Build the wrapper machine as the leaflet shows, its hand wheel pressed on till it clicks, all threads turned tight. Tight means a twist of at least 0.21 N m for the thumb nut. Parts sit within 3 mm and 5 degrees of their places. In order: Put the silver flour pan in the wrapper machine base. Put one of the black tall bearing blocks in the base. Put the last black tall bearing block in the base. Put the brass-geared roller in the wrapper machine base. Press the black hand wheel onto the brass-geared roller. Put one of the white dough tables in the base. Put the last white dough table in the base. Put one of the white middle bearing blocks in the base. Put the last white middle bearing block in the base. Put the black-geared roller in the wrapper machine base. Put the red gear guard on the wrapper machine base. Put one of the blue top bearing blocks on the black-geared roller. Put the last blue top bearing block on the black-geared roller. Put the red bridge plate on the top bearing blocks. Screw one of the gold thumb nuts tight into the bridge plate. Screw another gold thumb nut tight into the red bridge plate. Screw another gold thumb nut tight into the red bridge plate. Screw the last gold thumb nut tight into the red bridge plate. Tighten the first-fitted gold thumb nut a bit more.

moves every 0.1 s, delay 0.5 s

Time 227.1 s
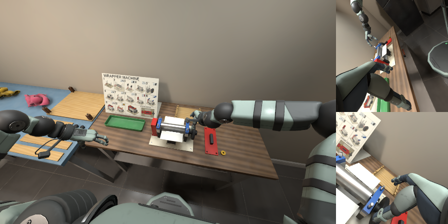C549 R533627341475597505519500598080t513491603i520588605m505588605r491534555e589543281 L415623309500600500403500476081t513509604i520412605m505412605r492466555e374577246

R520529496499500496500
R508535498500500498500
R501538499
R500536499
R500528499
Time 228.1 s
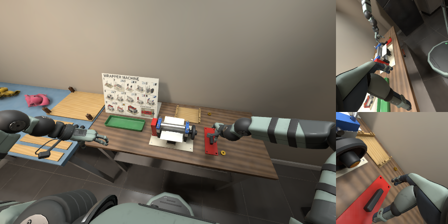C549 R570650335500600500519500598080t513491603i520588605m505588605r491534555e603553274 L415623309500600500403500476081t513509604i520412605m505412605r492466555e374577245

hold
R501502499
R501505499
R501511498
R500517498500499501500e501514503
R500519498e501516503
R501517499e499514504
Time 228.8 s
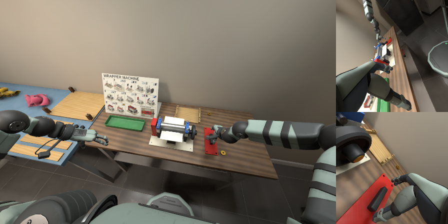C549 R570654335499600500519500598080t513491603i520588605m505588605r491534555e602556276 L415623309500600500403500476081t513509604i520412605m505412605r492466555e374577246

R501512499
R500506499
hold
hold
hold
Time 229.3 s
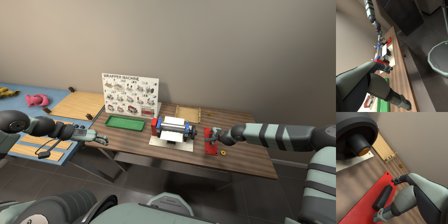C549 R570661335499600500519500598080t513491603i520588605m505588605r491534555e602561277 L415623309500600500403500476081t513509604i520412605m505412605r492466555e374577246

hold
hold
hold
hold
hold
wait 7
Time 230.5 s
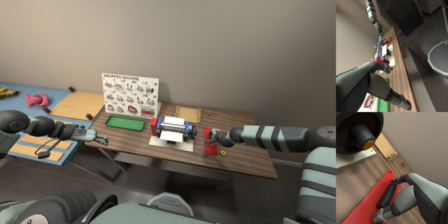C549 R570664335499600500519500598080t513491603i520588605m505588605r491534555e602564278 L415623309500600500403500476081t513509604i520412605m505412605r492466555e374577246

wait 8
Rt500506501i500498500m500498500
Rt500509501i500494500m500495500
Rt500509501i500494500m500494500
Rt500507500i500494500m500494500
Rt500506500i500494500m500495500
Rt499500500i500497500m500494500
Rt500503500m500499500
Rt500516500i500493501m500495500
Rt502531498i499486501m500489500r500500498
Rt503540493i499480500m500483498
Rm499482498r500500498
